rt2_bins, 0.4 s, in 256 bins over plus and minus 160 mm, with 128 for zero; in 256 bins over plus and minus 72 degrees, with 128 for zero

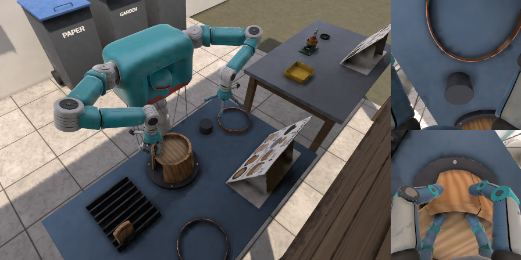R 349 -260 154, -3 -5 -100, -6 100 -5, 49, tips 0 -31 123, 31 0 122, 0 31 123, -31 0 123. L 354 217 125, 1 0 -100, 82 57 1, 126, tips 0 105 99, 104 0 100, 0 -104 100, -104 0 100. Base. Camera 972 -570 1067, -48 44 -76, 67 74 1

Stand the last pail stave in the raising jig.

0 136 118 154 128 128 123 154 128 128 128 128 128 128 128 128 128 128 128 128 128 128 128 128 128 128 0 128 128 128 128 128 128 128 128 128 128 128 128 128 128 128
